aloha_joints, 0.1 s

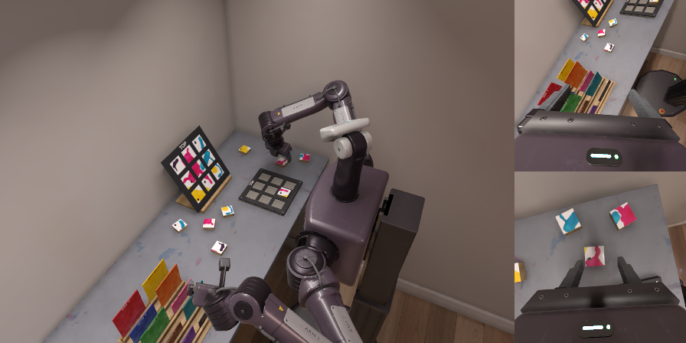R joints 129 56 -147 101 -81 0 45, 435 -460 64, -7 -39 -92, -99 15 1, 64. L joints 86 137 -51 138 -65 52 -132, 284 351 287, 49 -47 -73, -86 -40 -32, 110. Torso joints 703. Base. Camera -65 734 1180, 34 -65 -68, -89 -45 -3
[1.499, 2.395, -0.883, 2.411, -1.136, 0.914, -2.305, 1.00, 2.248, 0.971, -2.560, 1.766, -1.411, 0.000, 0.785, 0.58, 0.703, 0.000, 0.000, 0.000]

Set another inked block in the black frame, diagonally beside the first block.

[1.499, 2.396, -0.883, 2.411, -1.136, 0.915, -2.307, 1.00, 2.207, 0.966, -2.559, 1.688, -1.385, -0.009, 0.737, 0.58, 0.703, 0.000, 0.000, 0.000]
